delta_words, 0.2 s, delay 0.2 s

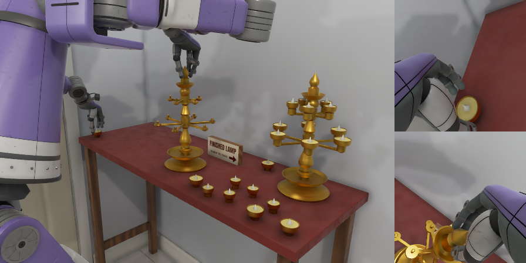R -38 119 1044, 0 100 1, 66 0 75, 24, tips 9 26 124, 24 64 125, 8 64 125, -11 42 56. L -433 387 1352, 1 100 4, -13 4 -99, 56, tips 15 -12 125, 24 -83 125, 7 -82 125, -10 -40 66. Base. Camera 431, 0 29 96, 100 -1 0

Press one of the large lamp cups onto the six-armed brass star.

R up 40 tipaway 0 open 21t505491500i500512500m499512500r501498509 L down 14 ccw 1 open 1t500500500i500500500m500500500r500500499 B500500500
